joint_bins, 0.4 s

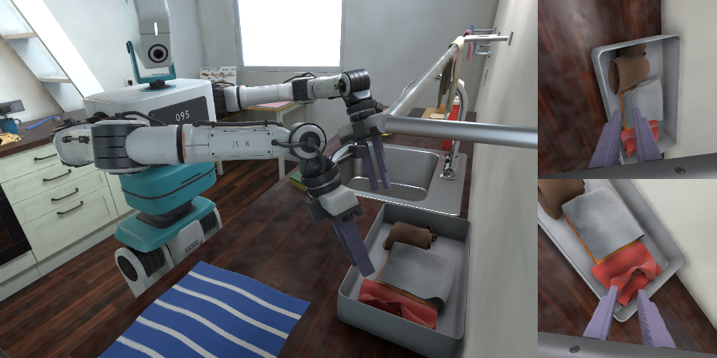R joints 102 15 -106 59 92 -65 -2, 694 -100 1031, 42 6 -90, 67 -69 27, 32. L joints 94 32 -80 74 -95 74 -49, 656 142 1078, 40 -26 -88, 91 3 41, 18. Torso joints 398. Base. Camera 823 -566 1444, -52 73 -44, 83 55 -6

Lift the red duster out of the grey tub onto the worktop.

125 115 129 108 129 118 174 63 128 128 128 128 128 128 128 36 128 128 128 128
